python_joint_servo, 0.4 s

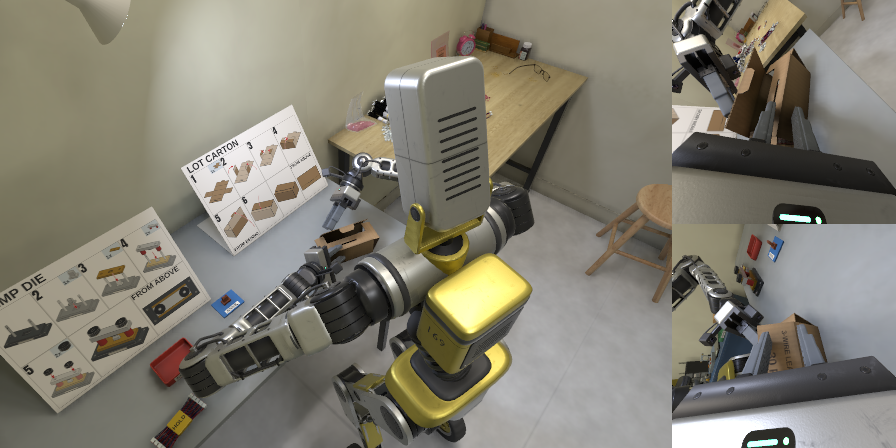R joints 55 29 -63 81 -64 72 -25, 428 7 92, -32 81 -49, 73 -13 -68, 37. L joints 37 58 -79 126 -149 9 -45, 345 26 59, 37 -87 -34, -55 9 -83, 24. Torso joints 363. Base. Camera -273 435 991, 57 -37 -74, -56 -83 -1
right.servo_j([0.959, 0.504, -1.093, 1.420, -1.110, 1.256, -0.430])
right.gripper.move(0.037)
left.servo_j([0.651, 1.011, -1.382, 2.200, -2.598, 0.159, -0.780])
left.gripper.move(0.024)
torso.move(0.363)
base.move(0.000, 0.000, 0.000)

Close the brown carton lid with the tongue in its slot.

right.servo_j([0.931, 0.510, -1.103, 1.435, -1.126, 1.235, -0.445])
right.gripper.move(0.036)
left.servo_j([0.620, 1.019, -1.367, 2.217, -2.612, 0.174, -0.778])
